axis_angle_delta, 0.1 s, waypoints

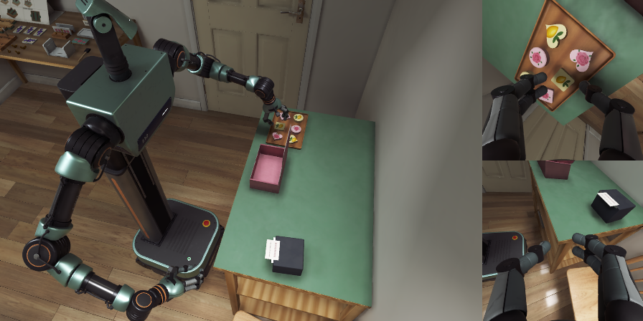R 393 -338 108, 31 78 -54, 95 -20 25, 33, tips 0 -27 145, 12 23 146, -12 23 146. L 447 484 102, 27 20 -94, -73 -60 -33, 49, tips 0 34 145, 12 -32 146, -12 -32 146. Base. Camera 713 -631 1261, -24 56 -79, 93 36 -3

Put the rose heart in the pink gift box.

right position: 0.0 0.0 0.0; rotation: 0.40 -0.92 0.06 0.1; gripper: 2.2; thumb: 0.0 0.9 -0.3; index: 0.0 -0.6 -0.2; middle: 0.0 -0.6 -0.2
left position: 0.9 -4.0 0.2; rotation: -0.47 -0.42 -0.78 3.2; gripper: 5.4; thumb: 0.0 0.2 0.1; index: 0.0 -0.3 0.1; middle: 0.0 -0.3 0.1
base: 0.0 0.0 0.0
